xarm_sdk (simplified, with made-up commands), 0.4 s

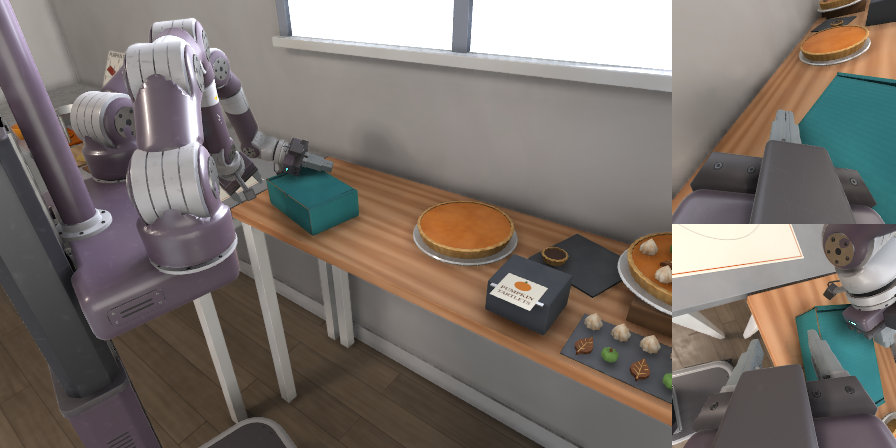R 342 268 106, 41 49 -77, 89 -3 46, 66. L 583 234 96, 66 -68 -32, -74 -51 -45, 0. Base. Camera -82 -809 675, 46 71 -53, 81 -58 -9
right.set_servo_cartesian([342.4, 267.9, 106.1, 149.0, -26.7, 103.2])
right.set_gripper_position(594)
left.set_servo_cartesian([583.3, 234.2, 96.3, -125.6, -56.7, -105.0])
left.set_gripper_position(0)
base.move(0.0, 0.0, 0.0)

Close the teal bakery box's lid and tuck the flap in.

right.set_servo_cartesian([351.2, 223.0, 106.7, 145.9, -24.9, 103.7])
right.set_gripper_position(504)
left.set_servo_cartesian([582.0, 234.5, 111.1, -139.2, -57.9, -93.4])
left.set_gripper_position(44)
base.move(0.1, -0.1, 0.0)
